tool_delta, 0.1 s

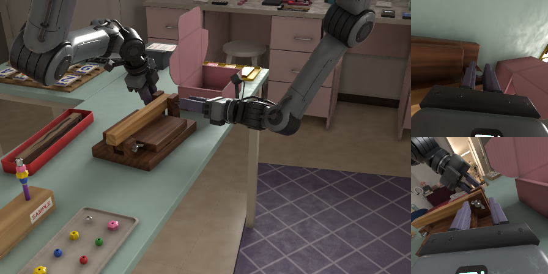R -54 535 1222, -90 0 44, 43 25 87, 44. L -166 543 1270, 18 91 38, 40 -42 81, 21. Base. Camera 624, -1 47 88, 100 1 0

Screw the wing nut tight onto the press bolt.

R496496503500500468500 L501500500500500500479 B500500500
